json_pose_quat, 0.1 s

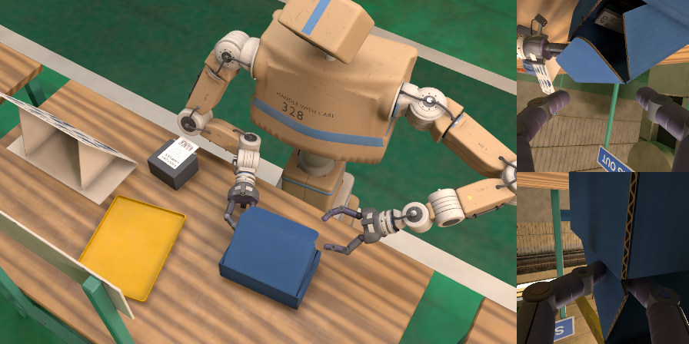R 410 -92 952, 95 31 -9, -32 95 0, 0, tips 0 -4 144, 0 8 147. L 369 151 1050, 28 -84 -46, 89 41 -22, 61, tips 0 39 146, 0 -39 146. Base. Camera 1107 272 2333, -53 -23 -81, -40 92 0
{"right": {"position": [0.410, -0.092, 0.952], "rotation": [0.667, -0.117, 0.727, 0.109], "gripper": 0.000, "thumb": [0.000, -0.004, 0.144], "index": [0.000, 0.008, 0.147]}, "left": {"position": [0.369, 0.151, 1.050], "rotation": [0.380, 0.412, 0.749, -0.353], "gripper": 0.061, "thumb": [0.000, 0.039, 0.146], "index": [0.000, -0.039, 0.146]}, "base": [0.000, 0.000, 0.000]}

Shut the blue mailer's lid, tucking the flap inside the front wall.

{"right": {"position": [0.410, -0.091, 0.950], "rotation": [0.666, -0.119, 0.728, 0.110], "thumb": [0.000, 0.013, 0.135], "index": [0.000, -0.031, 0.116]}, "left": {"position": [0.369, 0.105, 1.065], "rotation": [0.303, 0.425, 0.786, -0.331], "thumb": [0.000, 0.040, 0.146]}}
